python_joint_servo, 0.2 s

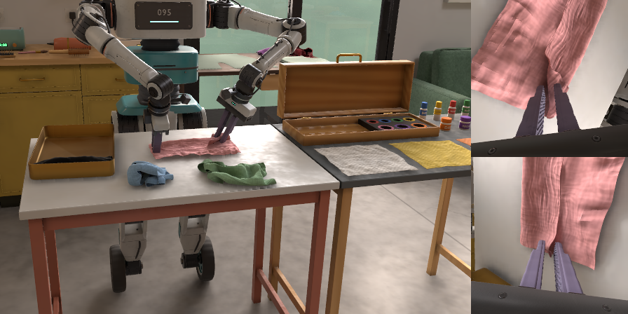R joints 89 7 -124 61 -51 80 -49, 422 -75 24, -47 0 -88, 88 2 -47, 16. L joints 82 44 -107 95 110 -69 -6, 377 156 28, -33 -28 -90, -68 -58 44, 16. Torso joints 387. Base. Camera 2111 -300 618, -90 27 -35, 27 96 3
right.servo_j([1.561, 0.123, -2.168, 1.070, -0.892, 1.396, -0.852])
right.gripper.move(0.016)
left.servo_j([1.438, 0.765, -1.870, 1.666, 1.918, -1.200, -0.103])
left.gripper.move(0.016)
torso.move(0.387)
base.move(0.000, 0.000, 0.000)

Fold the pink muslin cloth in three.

right.servo_j([1.585, 0.133, -2.172, 1.109, -0.912, 1.364, -0.827])
left.servo_j([1.459, 0.771, -1.885, 1.692, 1.854, -1.184, -0.064])
